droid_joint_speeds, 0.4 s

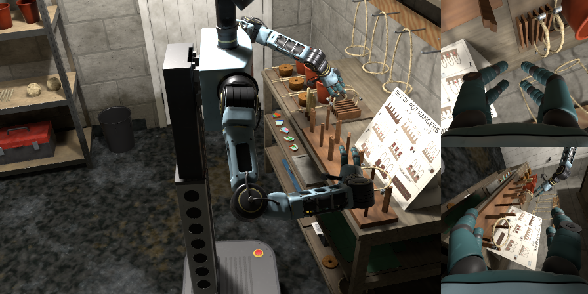R joints -7 52 -1 103 118 -78 -74, 391 -215 1010, 4 92 -39, 20 37 91, 112, tips 19 -66 131, 19 66 131, -19 66 131, -19 -66 131. L joints 33 73 -55 113 32 -61 -47, 516 383 953, 57 23 -79, 5 95 30, 20, tips 18 18 131, 19 -18 131, -19 -18 131, -19 18 131. Torso joints 795. Base. Camera 50 -1322 1931, -3 81 -59, 100 -1 -7

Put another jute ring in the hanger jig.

[0.00, 0.00, 0.00, 0.00, 0.00, 0.00, 0.00, 0.00, 0.000, 0.000, 0.000, 0.000, 0.000, 0.000, 0.000, 0.000, 0.000, 0.000, 0.000, 0.000, 0.26, -0.14, 0.00, -0.95, 1.00, 0.14, -0.70, 0.82, 0.000, 0.000, 0.000, 0.000, 0.000, 0.000, 0.000, 0.000, 0.000, 0.000, 0.000, 0.000, 0.000, 0.000, 0.000, 0.000]
